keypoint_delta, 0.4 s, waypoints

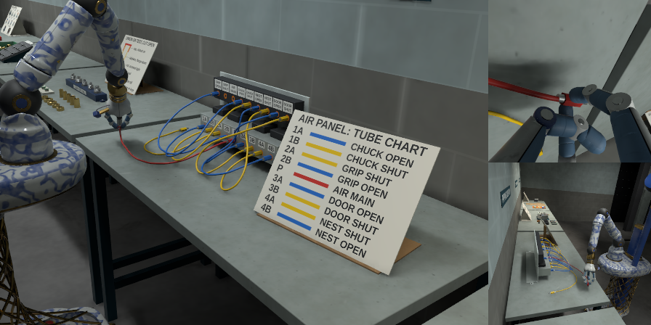R -460 546 1792, -14 86 48, -24 -50 83, 17, tips 0 27 101, 12 1 143, -11 1 143. Base. Camera 609, 1 36 93, 100 -2 0

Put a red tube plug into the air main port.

R522435477539498505563514483t500500500i482497490m518498490 B500500500
